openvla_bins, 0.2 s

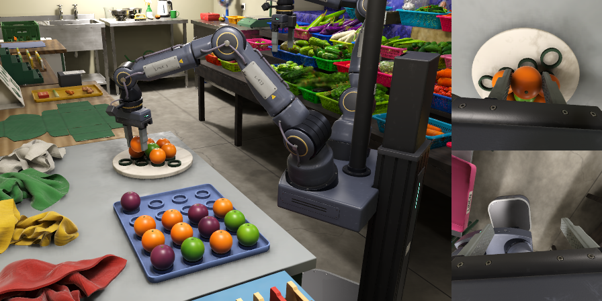R 219 -399 1702, 0 93 37, 58 -30 76, 110. L -277 -18 1389, 5 90 43, -84 -20 51, 48. Base. Camera 586, 0 -93 -37

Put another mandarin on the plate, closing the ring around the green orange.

128 128 128 128 128 128 255 128 130 133 128 128 128 103 128 128 128
